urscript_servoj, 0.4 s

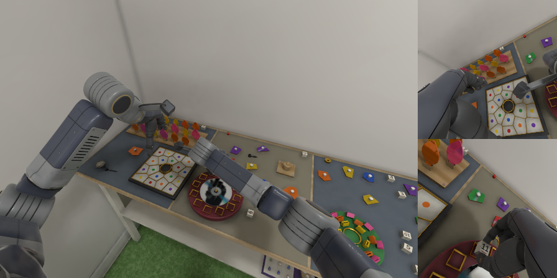R joints -14 59 -58 48 12 -77 72, 606 60 840, 0 1 -100, 96 -27 0, 6, tips 16 32 124, 16 62 125, 7 45 62, -10 43 56, -22 41 51. L joints 46 68 -55 101 47 -97 33, 527 223 1051, 0 0 -100, -100 0 0, 96, tips 15 12 123, 21 -106 124, 4 -106 125, -13 -107 122, -28 -104 102. Torso joints 569. Base. Camera 104 0 1442, 74 11 -66, 14 -99 -1
servoj([-0.2418, 1.0354, -1.0126, 0.8385, 0.2095, -1.3486, 1.2637]) # right
rq_move(238) # right
set_thumb([0.016, 0.032, 0.124]) # right
set_index([0.016, 0.062, 0.125]) # right
set_middle([0.007, 0.045, 0.062]) # right
set_ring([-0.010, 0.043, 0.056]) # right
set_little([-0.022, 0.041, 0.051]) # right
servoj([0.8050, 1.1811, -0.9534, 1.7714, 0.8256, -1.6930, 0.5705]) # left
rq_move(0) # left
set_thumb([0.015, 0.012, 0.123]) # left
set_index([0.021, -0.106, 0.124]) # left
set_middle([0.004, -0.106, 0.125]) # left
set_ring([-0.013, -0.107, 0.122]) # left
set_little([-0.028, -0.104, 0.102]) # left
set_torso([0.569])
set_base([0.000, 0.000, 0.0000])

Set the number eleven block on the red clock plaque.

servoj([-0.2619, 1.0273, -1.0123, 0.7955, 0.2021, -1.3258, 1.2738]) # right
rq_move(255) # right
set_thumb([0.016, 0.038, 0.122]) # right
set_index([0.017, 0.056, 0.123]) # right
set_ring([-0.010, 0.044, 0.056]) # right
set_little([-0.021, 0.041, 0.051]) # right
